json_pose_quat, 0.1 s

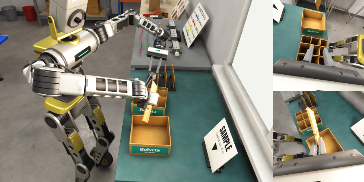R 470 -34 251, -3 66 -75, 100 8 3, 3. L 377 244 231, 8 -70 -71, -98 -20 8, 32. Base. Camera 745 -724 875, -35 71 -61, 90 44 1
{"right": {"position": [0.470, -0.034, 0.251], "rotation": [0.248, -0.630, -0.693, -0.248], "gripper": 0.003}, "left": {"position": [0.377, 0.244, 0.231], "rotation": [0.271, 0.726, -0.570, 0.271], "gripper": 0.032}, "base": [0.000, 0.000, 0.000]}

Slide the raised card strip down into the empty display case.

{"right": {"position": [0.480, -0.030, 0.242], "rotation": [0.191, -0.641, -0.718, -0.191], "gripper": 0.000}, "left": {"position": [0.369, 0.283, 0.220], "rotation": [0.217, 0.757, -0.576, 0.217]}}
